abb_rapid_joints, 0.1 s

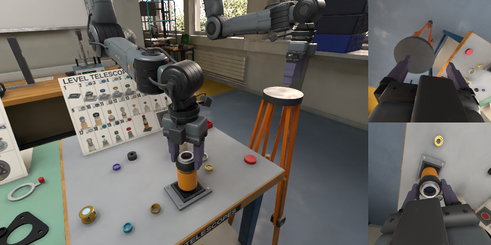R joints -4 1 11 89 -23 -85 87, 397 -293 958, 0 0 -100, -97 -25 0, 56. L joints 10 -1 -8 92 0 -102 8, 487 184 1078, 0 0 -100, 0 -100 0, 94. Torso joints 725. Base. Camera 654 -563 1272, -61 63 -48, 74 68 -4
T_ROB_R: MoveAbsJ [-4.3,0.9,10.7,89.4,-22.5,-84.9,87.4], vmax, fine, tool0;
T_ROB_R: g_MoveTo 56.4;
T_ROB_L: MoveAbsJ [10.3,-1.5,-7.6,91.9,-0.4,-102.3,8.2], vmax, fine, tool0;
T_ROB_L: g_MoveTo 94.0;
Set_torso [724.9];
Set_base [0.0,0.0,0.0];

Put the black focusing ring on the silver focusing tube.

T_ROB_R: MoveAbsJ [-3.8,2.1,10.4,87.6,-27.4,-83.4,92.3], vmax, fine, tool0;
T_ROB_R: g_MoveTo 52.9;
T_ROB_L: MoveAbsJ [10.3,-1.5,-7.6,91.9,-0.4,-102.4,8.2], vmax, fine, tool0;
